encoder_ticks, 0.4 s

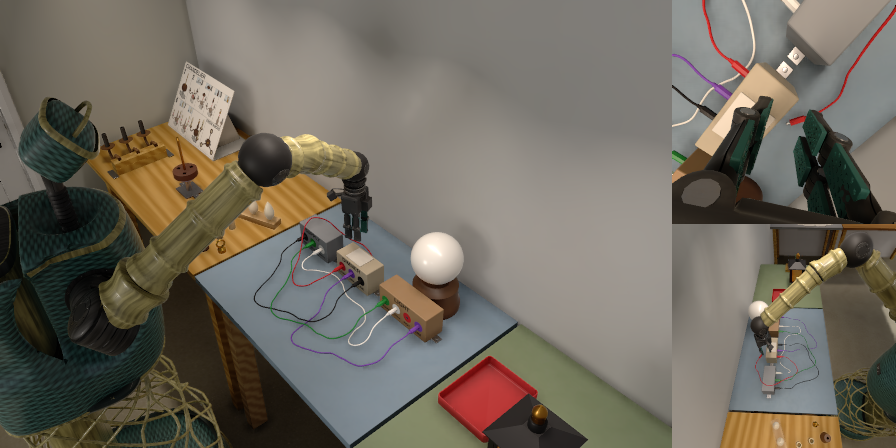R joints 130 3 33 86 -34 -54 93, 806 31 152, 0 0 -100, 78 62 0, 34. Torso joints 582. Camera 212 -1362 1335, 28 74 -61, 92 -39 -6
3524,2082,2428,3030,1667,1431,3110,34,582

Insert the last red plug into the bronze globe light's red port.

3491,2039,2398,2938,1717,1411,3262,34,582
